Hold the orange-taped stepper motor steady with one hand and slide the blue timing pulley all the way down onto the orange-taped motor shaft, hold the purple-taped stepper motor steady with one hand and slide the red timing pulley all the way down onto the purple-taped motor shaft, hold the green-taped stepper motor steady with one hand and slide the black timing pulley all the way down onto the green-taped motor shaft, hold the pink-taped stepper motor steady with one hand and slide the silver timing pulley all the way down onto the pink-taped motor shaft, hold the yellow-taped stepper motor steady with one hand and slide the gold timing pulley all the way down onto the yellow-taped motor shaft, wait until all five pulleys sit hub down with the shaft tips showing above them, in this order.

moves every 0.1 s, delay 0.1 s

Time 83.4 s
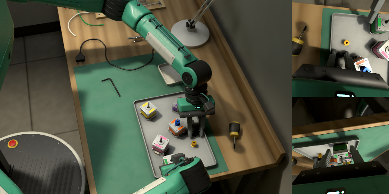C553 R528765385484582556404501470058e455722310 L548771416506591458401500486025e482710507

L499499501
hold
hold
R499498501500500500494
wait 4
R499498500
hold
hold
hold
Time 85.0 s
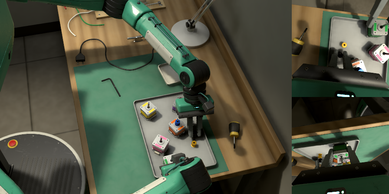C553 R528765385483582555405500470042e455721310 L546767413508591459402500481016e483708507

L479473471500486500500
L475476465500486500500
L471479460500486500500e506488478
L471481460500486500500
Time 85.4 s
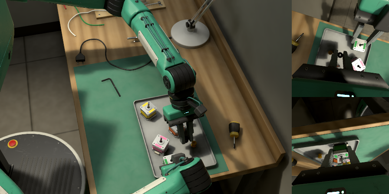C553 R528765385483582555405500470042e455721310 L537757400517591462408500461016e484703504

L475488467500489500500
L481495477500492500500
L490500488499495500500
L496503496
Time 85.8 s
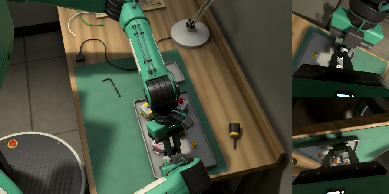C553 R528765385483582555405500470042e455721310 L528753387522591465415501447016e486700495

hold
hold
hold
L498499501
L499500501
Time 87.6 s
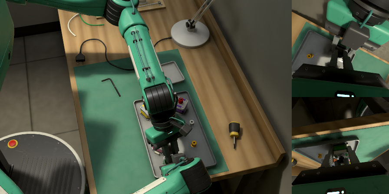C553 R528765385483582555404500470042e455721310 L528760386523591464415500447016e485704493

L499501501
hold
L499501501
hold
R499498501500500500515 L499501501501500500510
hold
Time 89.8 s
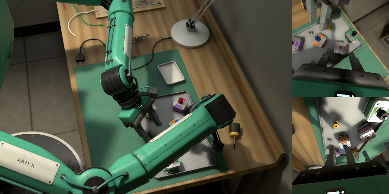C553 R541752419476588540416501446025e476710341 L514754407551582473452500412057e481708514

R508515526497493498500
R504515512498495498500
R500512503499497498500
R498507499
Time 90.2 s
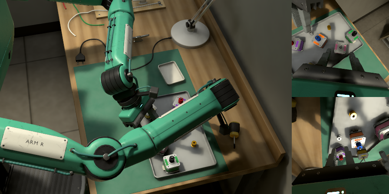C553 R545758428474590535421500439025e480707358 L514754407551582473452500412057e481708514

hold
R499499500500500500500
hold
hold
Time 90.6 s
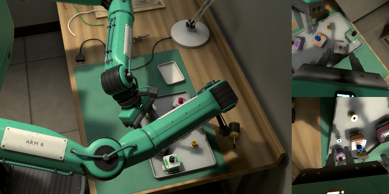C553 R544759428474590534421501438025e480708359 L514754407551582473452500412057e481708514

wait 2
R499499499 L499500500
hold
R499500499 L499500500
hold
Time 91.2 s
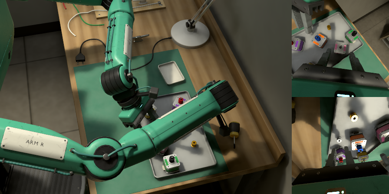C553 R545760428474590534421501438025e480708359 L514754407551582473452500412057e481708514

hold
hold
R498506500 L501508498
R498514500 L504517497
R499517500 L505520497
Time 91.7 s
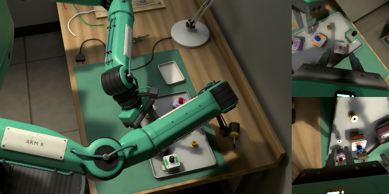C553 R545761428474590534421501439025e480708359 L514756407551582473452500412057e481709513

R499515500 L505518497
R498513499 L503514498
R498509499 L502510498
R499505500 L501506499
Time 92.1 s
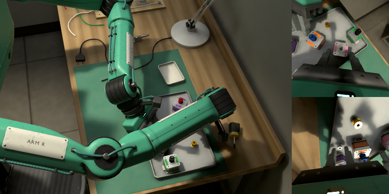C553 R545768428474590534421501439025e479711361 L517764405551582473452500412057e480714512

R499502500 L500503499
hold
hold
R498499500500500500485 L499499500500500500479
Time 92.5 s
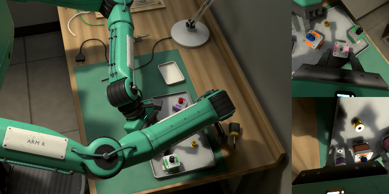C553 R545770428474590534421501439025e479712361 L517766405551582473452500412057e479714511

hold
hold
hold
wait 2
R498492499500499500500
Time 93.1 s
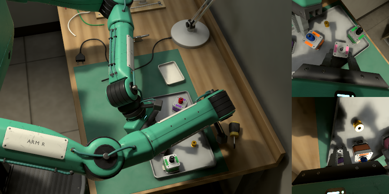C553 R544770428474590534421501439016e479712361 L517766405551582473452500412042e479714511

R496485497
R494474495500498499500
R491466493500497500500
R486465489500496500500
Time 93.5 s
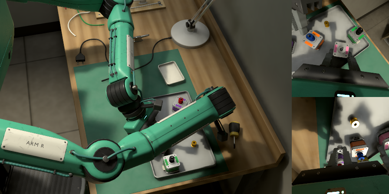C553 R543764427474591534422501437016e479710357 L517766405551582473452500412042e479714511

R481470484500496500500
R473480476500495501500
R465488470500495501500
R461494466500496501500
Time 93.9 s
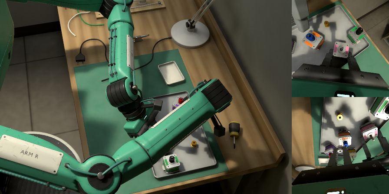C553 R536752420472591532426501432016e478707344 L517766405551582473452500412042e479714511

R462496467501496501500
R469501474
R478504482500498501500
R488506491
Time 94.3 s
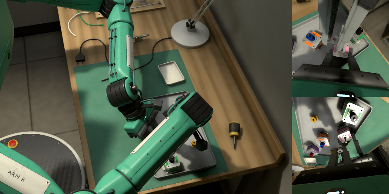C553 R521750407471591531430502429016e470711326 L517766405551582473452500412042e479714511

R495505497
hold
hold
hold
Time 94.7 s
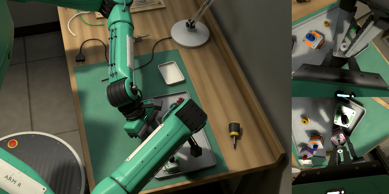C553 R518753405470590530430501428016e468712323 L517766405551582473452500412042e479714511

hold
hold
R499500501
hold
R499499501
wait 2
R499500500
R500501500
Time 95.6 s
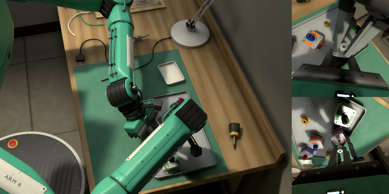C553 R518753405470590530430501428016e468712323 L517766405551582473452500412042e479714511

R500502500
R499503501
R499503501
R499503500
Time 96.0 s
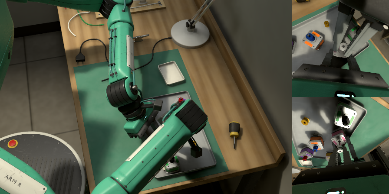C553 R518754405470590530430501428016e468713323 L517766405551582473452500412042e479714511

hold
hold
hold
R499499501
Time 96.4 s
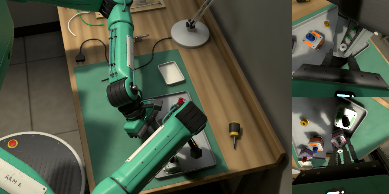C553 R518755405470590530430501428016e468713323 L517766405551582473452500412042e479714511

R499500501
R499503501
R499506501
R499508501
R499508501
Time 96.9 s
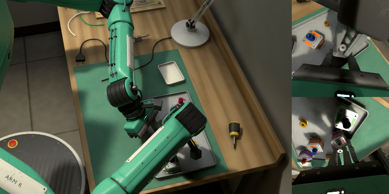C553 R518757405470590530430501428016e467714323 L517766405551582473452500412042e479714511

R499506500
R499504500
hold
hold
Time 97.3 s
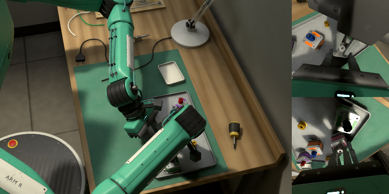C553 R518759405470590530430501428016e467715323 L517766405551582473452500412042e479714511

R499501501500500500510 L499499500500500500515
hold
hold
hold
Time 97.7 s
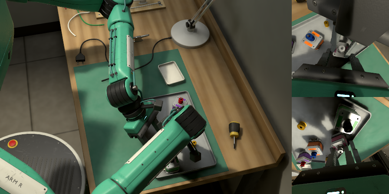C553 R518760405470590530430501428026e467715324 L517766405550582473452500412057e480714511

R500496499 L497496503499503499500
R502492497 L493491506498506499500
R507488495 L485483512496512498496e496489529
R515484495500499500500 L477476520493519497500e490485547
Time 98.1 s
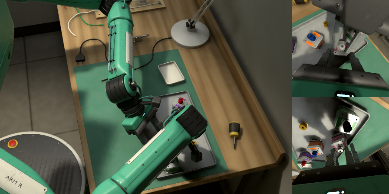C553 R519758404470590531430501428026e467714323 L515764406549581468447499415057e479714514

R524484498 L470473529491523497491e482483560
R533489503499499499500 L467472536491524497500
R539494508499499499500 L464472538491525497492
R540499511 L463473539491525498500
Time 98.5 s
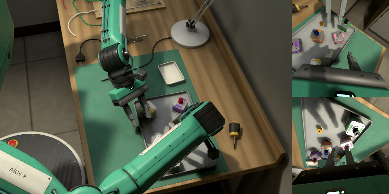C553 R531753403469590530432501427026e472709329 L503752419538573444422493438037e472706538

R534504511500499500500 L463474538491525498492
R523509508500499499500 L465475537491524498500
R513512504500499499500 L469477532492521498497
R506511501 L476482523494515498500
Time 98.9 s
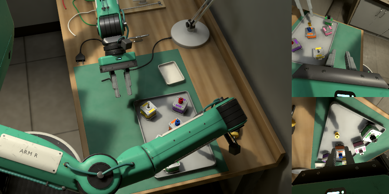C553 R544755407468590529433500426026e479705345 L488742435517564425405490470025e457693562

R501509500 L485488514496510499500e483491515
L493494506e493496506
Le499498502
L498500499
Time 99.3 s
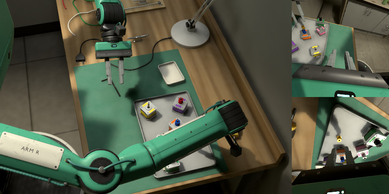C553 R545759408469590529433501426026e479706349 L483738441508560420402491483025e449688570

L498500499500500500500
hold
hold
R499499498
L498500498
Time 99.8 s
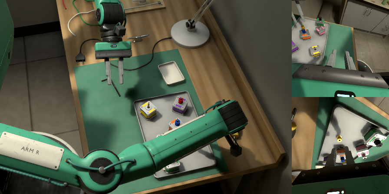C553 R545759408469590529433501426026e479706349 L482738441508560420402490483025e449687570

hold
hold
hold
R498506499
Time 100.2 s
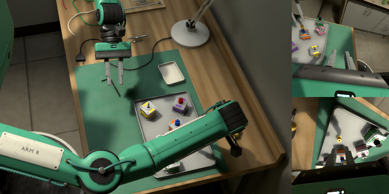C553 R545759408469590529433501426026e479706348 L482738441508560420402490483025e449688570

R498514499
R498518499
R499516500
R499512499
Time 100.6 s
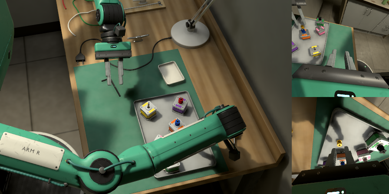C553 R545765407469590529433501426026e479708349 L482738441508560420402490483025e449688570

R499508499
R499505499 L499499499
R499503499
hold
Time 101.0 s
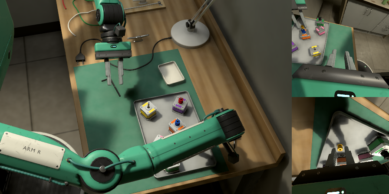C553 R545768408469590529433501426026e478709351 L482738441508560420402490483025e449688570

hold
R498499500500500500485
hold
hold
hold
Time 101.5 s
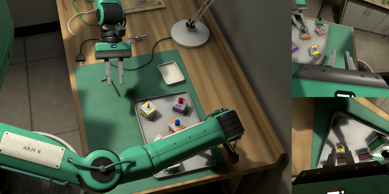C553 R545769408469590529433501426026e478709351 L482738441508560420402490483025e449688570

hold
hold
hold
hold
R499499499500500499495
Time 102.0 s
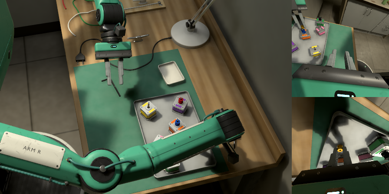C553 R545769408469590529433501426015e478709351 L482738441508560420402490483025e449688570

hold
R498499499500500500500
hold
hold
R495493501504499497500 L500499499499502499500
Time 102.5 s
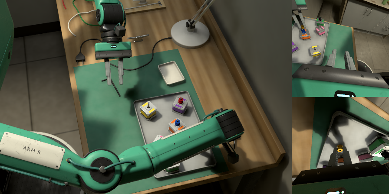C553 R545769408469591529433501426015e478709351 L482738441508560420402490483025e449688570

R489485503510498494500 L500499498499503499500
R481476505517497489500 L500499497499505499500
R472470508523496486500e473525445 L500498495498507499500
R461471511527495484500 L500497494496510499500
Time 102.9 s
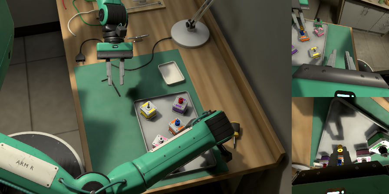C553 R540762410479588543437522425015e474713338 L483738440504559419401491489025e449689570

R452475512528495484500 L498498493495513499500e505515494
R447477513528495484500 L497498493494514498500e506515492
R445478513528494483500 L495498492494514498500
R444479513528494483500 L493498492495515498500
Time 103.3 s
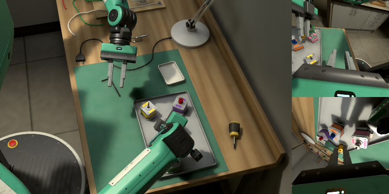C553 R520751415494568573453563438015e456726316 L482737437489552415401493508025e451694568

R443479513528495483500 L493498492494515498500
R443478513528495484500 L493498493494514498500
R443478512527494484500 L493498494495513498500
R444478511527494483500 L495499495496510498500
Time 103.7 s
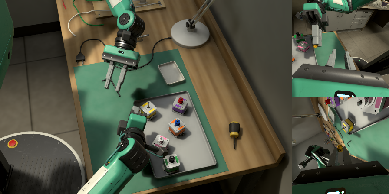C553 R496743421501535594477591466015e434740305 L480737434472546415405497530025e453702564

R446479510526495484500e446537508 L496499496497508499500
R458484507521497488500 L497499497498506499500
R472489504514498492500 L497500498499504499500
R486494502507498496500
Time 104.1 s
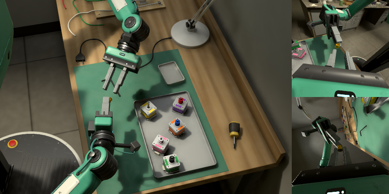C553 R476735424499504600498600496015e412753306 L478736433464543417409500540025e456705560

hold
hold
hold
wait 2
R498500501 L500498501
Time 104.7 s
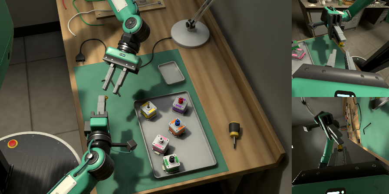C553 R474734424498500600500600500015e409755307 L478737433463543418409501541025e456706560

hold
hold
hold
L496500494
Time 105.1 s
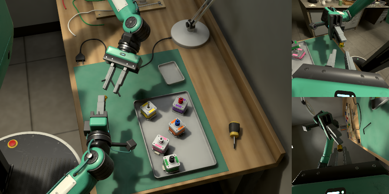C553 R474735425498500600500600500015e409756308 L478736433463543417409501541025e456706560

L492500487500500501500e507500493
L491500485e508500492
L493500486e507501493
L495500489e505502495
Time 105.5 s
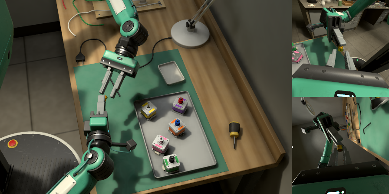C553 R474735425498500600500600500015e409756308 L476737428463542417409500541025e459706557

L496499492e504501496
L496499495e503500497
L497499497
hold
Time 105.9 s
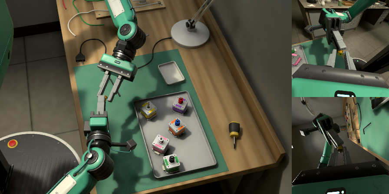C553 R474735425498500600500600500015e409755308 L474737425463542417409500541025e460706556

hold
L499499500499499500485
hold
L499499500500500500500
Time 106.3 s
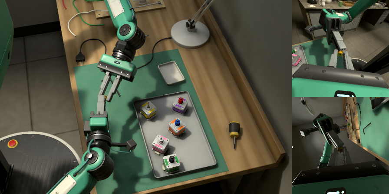C553 R474735425498500600500600500015e409755308 L474737425464542417408500540016e460706556

R500499500
hold
L499500500500500500495
L498500500500500500504
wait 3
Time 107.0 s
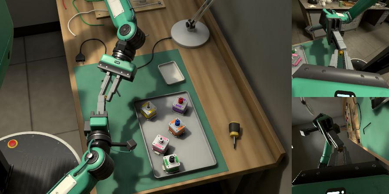C553 R474735425497500600500600500015e409755308 L475737425464542417408500540016e460706556

hold
R499499500500501499511
hold
R499499500500500500500 L499499500
hold
